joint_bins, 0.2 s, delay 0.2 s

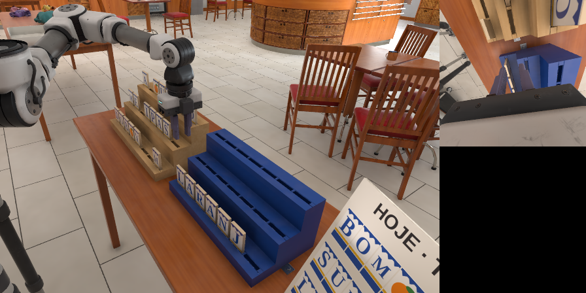R joints -59 104 87 128 77 84 21, 612 -40 176, 0 0 -100, 100 0 0, 26. Torso joints 661. Base. Camera 269 -709 592, 49 69 -52, 82 -57 2

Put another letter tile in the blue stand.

107 126 126 121 128 132 155 61 128 128 128 128
